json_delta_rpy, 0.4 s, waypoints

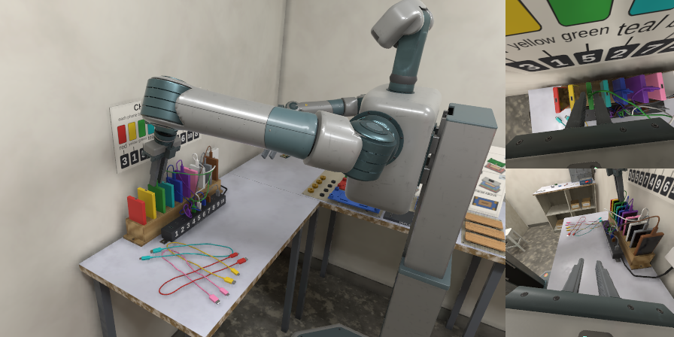R 532 -236 199, 0 82 -57, 95 -17 -25, 29. L 749 192 187, 29 0 -96, 0 -100 0, 18. Base. Camera -51 961 733, 44 -80 -41, -86 -50 6

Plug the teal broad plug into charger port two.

{"right": {"position": {"x": 0.0, "y": 0.0, "z": -0.1}}, "left": {"position": {"x": -2.4, "y": 0.7, "z": 8.6}, "rotation": {"roll": -0.2, "pitch": 0.1, "yaw": 0.0}}}
